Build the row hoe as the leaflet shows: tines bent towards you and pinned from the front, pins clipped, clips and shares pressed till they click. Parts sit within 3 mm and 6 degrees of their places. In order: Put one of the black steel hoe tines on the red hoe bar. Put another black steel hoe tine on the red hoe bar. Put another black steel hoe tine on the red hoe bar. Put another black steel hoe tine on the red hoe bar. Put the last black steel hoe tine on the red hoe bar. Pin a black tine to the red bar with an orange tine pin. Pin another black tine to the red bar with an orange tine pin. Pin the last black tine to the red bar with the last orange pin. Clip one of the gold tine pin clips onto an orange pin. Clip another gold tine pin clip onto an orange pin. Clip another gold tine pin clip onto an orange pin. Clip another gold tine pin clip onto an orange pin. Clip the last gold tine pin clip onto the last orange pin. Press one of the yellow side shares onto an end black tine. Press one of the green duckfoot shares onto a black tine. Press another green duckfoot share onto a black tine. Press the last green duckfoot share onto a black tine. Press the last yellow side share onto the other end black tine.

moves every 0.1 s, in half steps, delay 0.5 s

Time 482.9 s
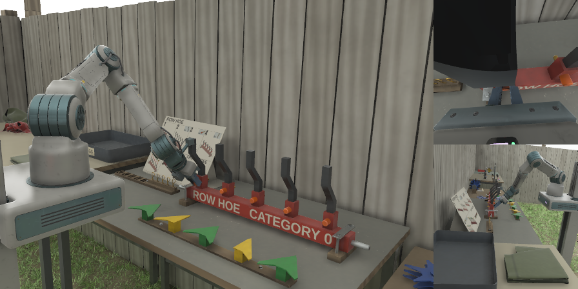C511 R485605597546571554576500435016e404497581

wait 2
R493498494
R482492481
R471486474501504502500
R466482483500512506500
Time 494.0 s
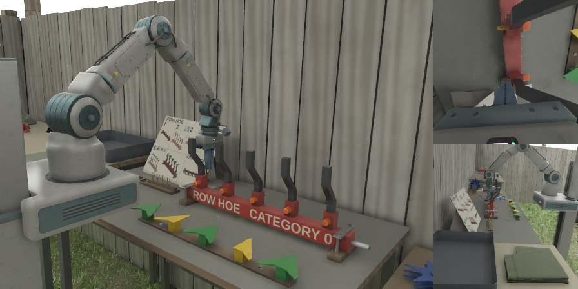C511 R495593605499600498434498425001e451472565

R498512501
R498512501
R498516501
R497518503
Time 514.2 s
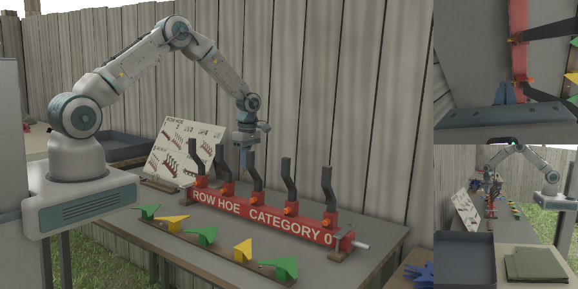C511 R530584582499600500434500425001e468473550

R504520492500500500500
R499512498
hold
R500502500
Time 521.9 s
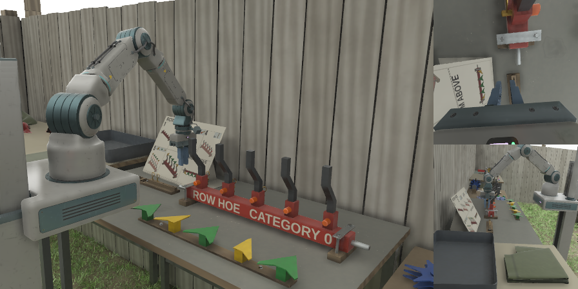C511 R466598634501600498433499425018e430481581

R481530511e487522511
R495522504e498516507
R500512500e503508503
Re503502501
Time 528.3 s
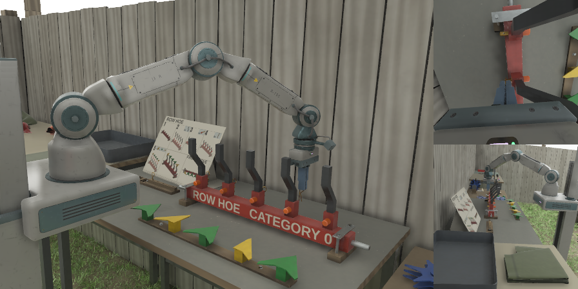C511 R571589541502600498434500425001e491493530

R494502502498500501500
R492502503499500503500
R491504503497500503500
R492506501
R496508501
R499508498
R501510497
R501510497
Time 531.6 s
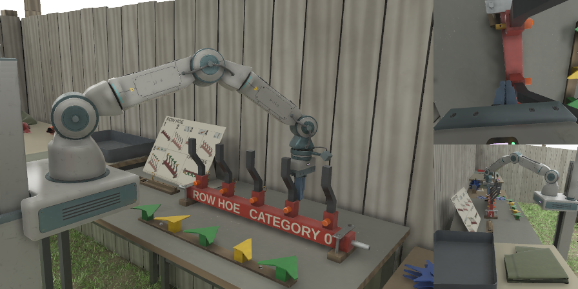C511 R569598541500600496434497425001e492497532

R500498500
hold
R500496500
R501484502
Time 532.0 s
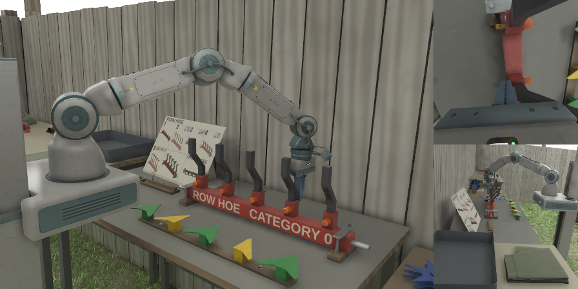C511 R569597541501600496434497425001e492497532

R501470504
R499462513
R488466526
R468478546497500499500
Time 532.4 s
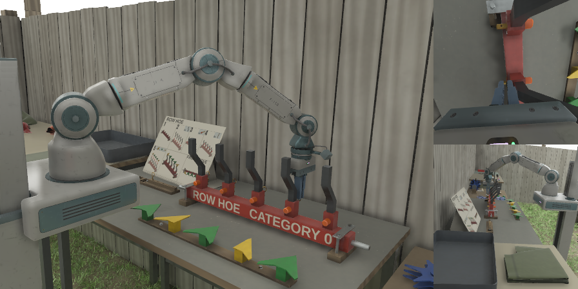C511 R569597541501600496434497425007e492497532

R448490562497498497500
R435496571496500495500
R427500574496500495500
R424502577
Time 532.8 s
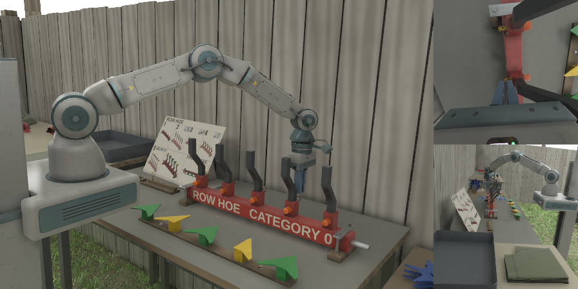C511 R569591543501600496434497425007e491494532

R424502577499500496500
R423502575496500495500
R423502573496500495503
R423500573497500497500
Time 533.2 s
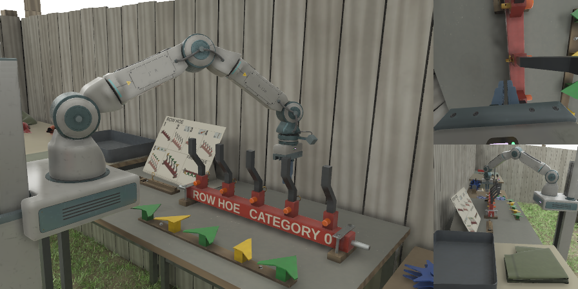C511 R559589555503600494434497425007e483486541

R423502573497500497500
R422502571497500497500
R420502572496500495503
R419502570496500495500
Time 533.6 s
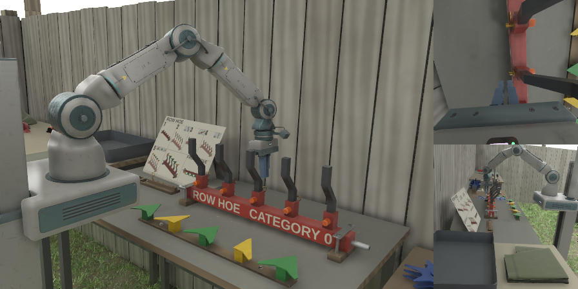C511 R542589571506599492434498425007e472479552

R419502568497500497500
R421502568499500496500
R419502568498500494504
R415504565496500495500
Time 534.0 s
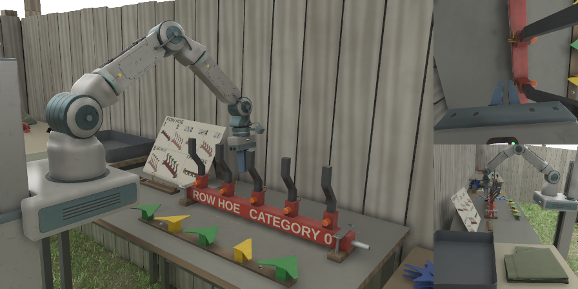C511 R525589587509599490434498425010e459476562

R415506563497500497500
R415508563497500497500
R415508563497500497500
R415510563497500497500
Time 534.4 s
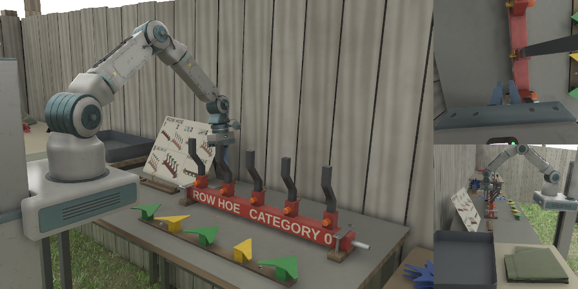C511 R507590603512598488434499425013e446476571

R414512562498500494503
R413512560
R411512560497498497500
R413512558497500497500
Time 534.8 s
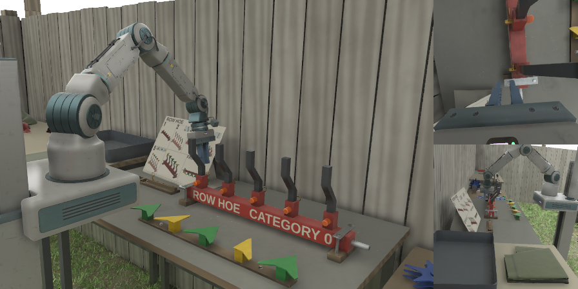C511 R489591617516598485434499425017e431478578

R413514558499500496500
R410514557499500496500
R412516556497500497500
R419522551497500497500
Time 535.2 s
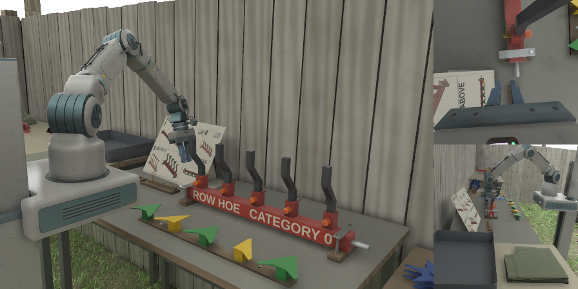C511 R469594631519597483434500425020e418483584

R431528545
R455532527499500498500
R479532512
R493522505
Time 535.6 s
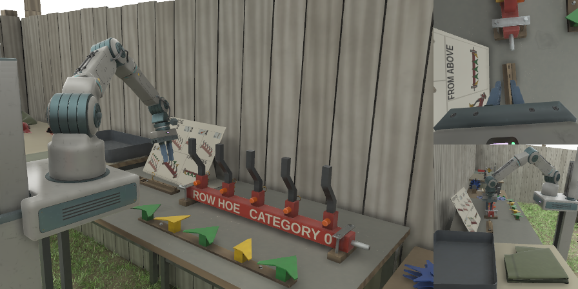C511 R450596643521596481434500425020e406491589

R499510503
R502504499
R502502499
hold
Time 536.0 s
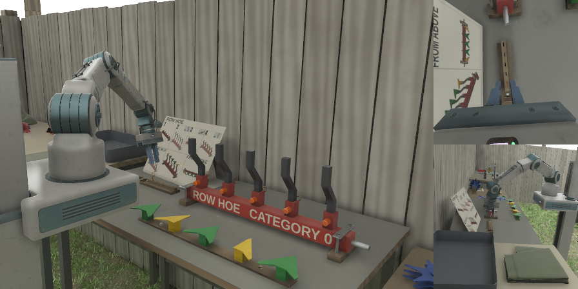C511 R435602652523595479434500425020e399502592

R500500500
hold
hold
R499516498
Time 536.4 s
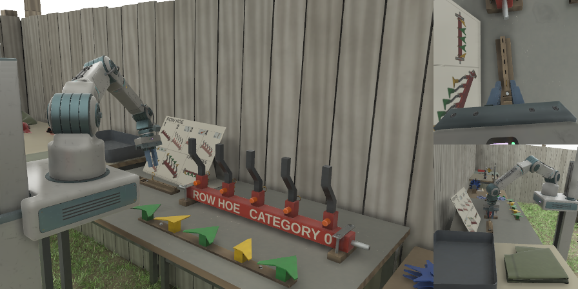C511 R434605653523595479434500425020e399504593

R501532497
R501538497
R500532500
R500518500
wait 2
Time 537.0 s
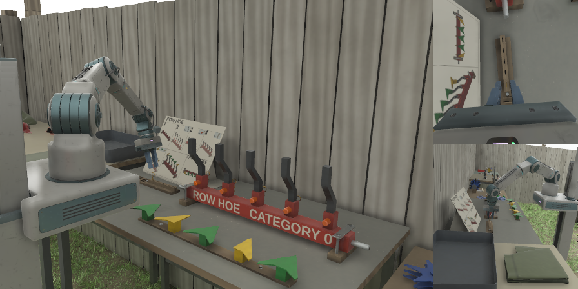C511 R434608653523595479434500425020e399505593

hold
R500500500500498500480
hold
R500500500500500500500
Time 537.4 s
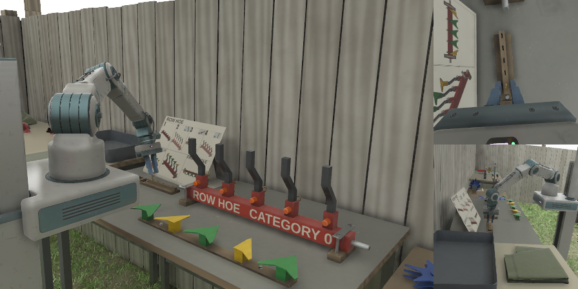C511 R434613653523595479434500425020e400510594

hold
R500496500
R500478500
R503458497
R515446490
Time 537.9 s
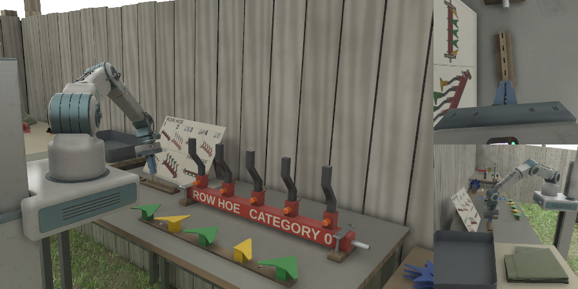C511 R434613653524595480435500424001e400510594

R533446479
R559456463e528442483
R581464449
R592472443
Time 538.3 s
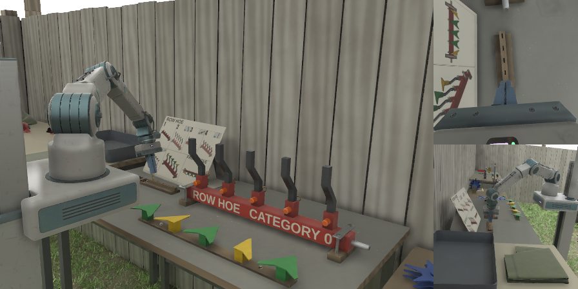C511 R434612653523595480435500424001e400509594

R591476441
R591478441
R591478441
R593480440
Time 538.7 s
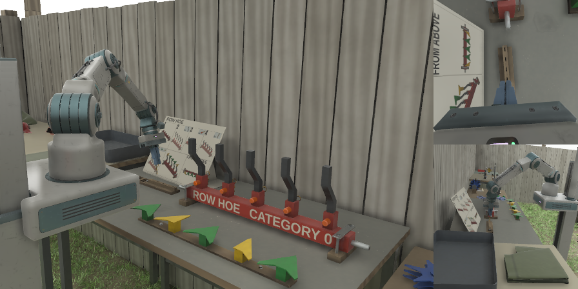C511 R441601648524595480435500424001e402497591

R592480438
R592482438
R590484439
R590484439
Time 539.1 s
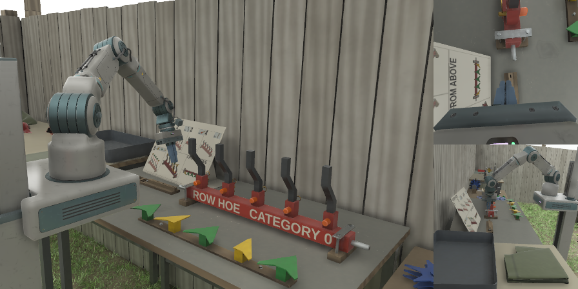C511 R461595636524595480435500424001e412487587

R590486437
R590486437
R592488436
R592490436
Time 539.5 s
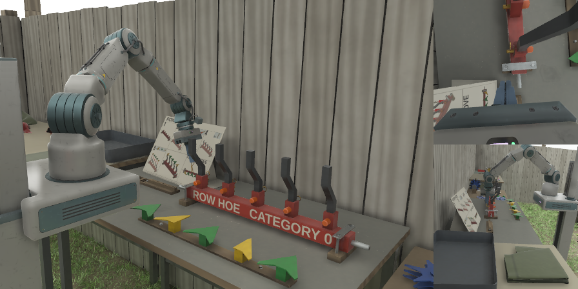C511 R482591622524595480434500424001e422481583

R591492434
R588494433
R588496433
R588496433
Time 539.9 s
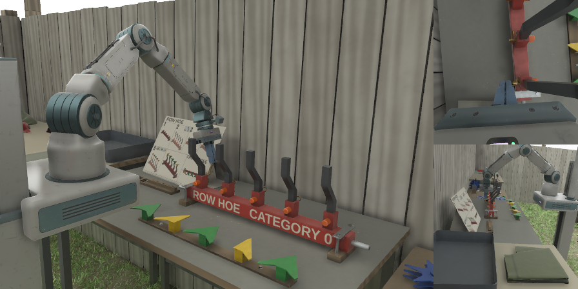C511 R502588609524595480434500424001e434478578

R586496432501500502500
R585496430
R584498426
R583498425
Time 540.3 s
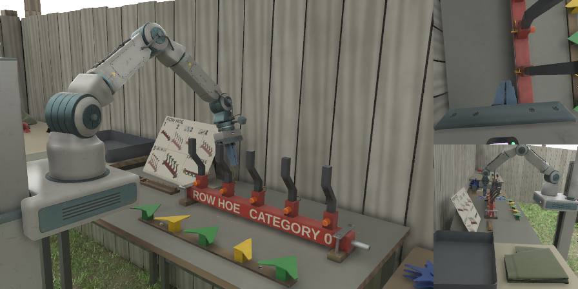C511 R522586595524595480434500424001e447478572

R581496425
R580496423
R578496422
R577498420
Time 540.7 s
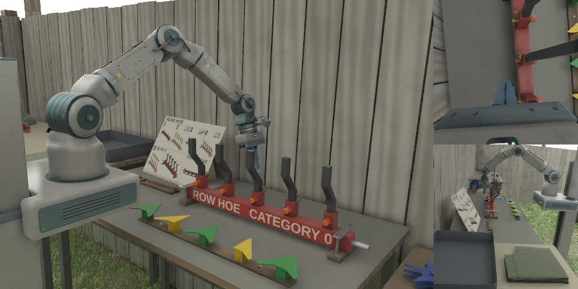C511 R541586580523595480434500424001e460480564

R576498418
R574498417
R574496417
R573498415
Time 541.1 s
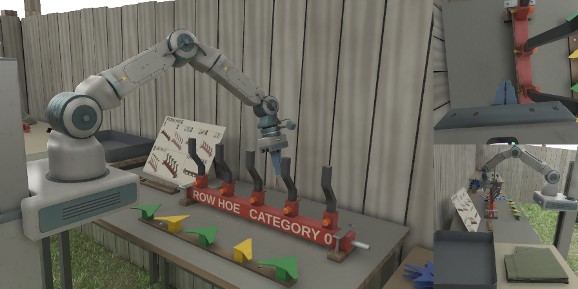C511 R559585563523595480434500424001e473484555

R571500416
R564502419
R557506428
R537516450
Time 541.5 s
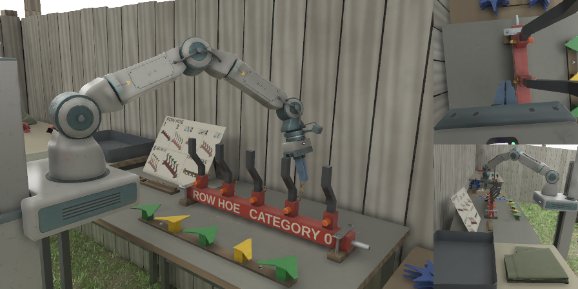C511 R576584545523595479435499424001e484491544

R517526472
R505520490
R501510497
R500504500
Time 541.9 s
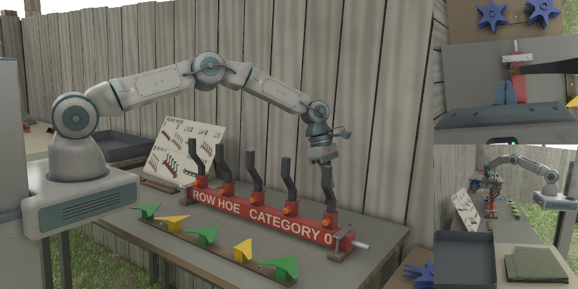C511 R591584527523595480435499424001e494501531

R500502500
R500502500502500499500
hold
hold
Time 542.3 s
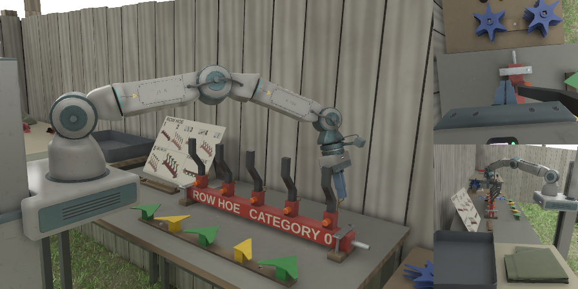C511 R596588520523595480435500424001e498509525

hold
R496500501498500501500
R492500503
R491502503498500501500
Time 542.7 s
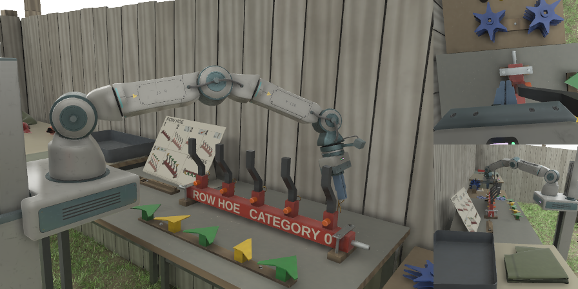C511 R596589520523595480435500424001e498510525

R491502503496500501500
R492504501
R494506500
R497506497498500501500
